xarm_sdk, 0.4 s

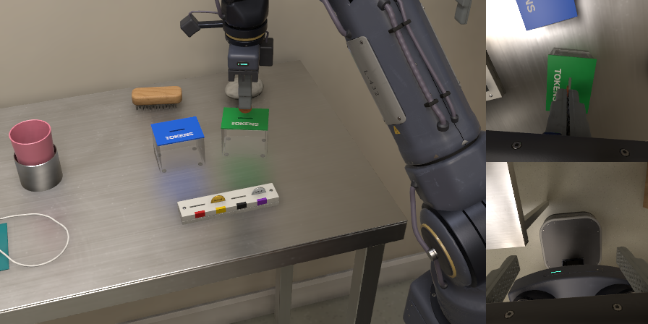R 377 5 299, 0 0 -100, 0 -100 0, 110. L 527 346 105, 0 0 -100, 94 -34 0, 1. Camera -399 620 782, 73 -21 -64, -28 -96 0
right.set_servo_cartesian([377.3, 5.3, 299.5, 179.9, 0.1, 0.0])
right.set_gripper_position(850)
left.set_servo_cartesian([527.0, 346.0, 104.9, -180.0, 0.0, 70.1])
left.set_gripper_position(6)

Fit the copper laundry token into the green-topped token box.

right.set_servo_cartesian([377.2, 5.7, 299.7, 180.0, 0.1, 0.0])
left.set_servo_cartesian([530.3, 343.5, 102.4, -180.4, -0.2, 69.7])
left.set_gripper_position(3)
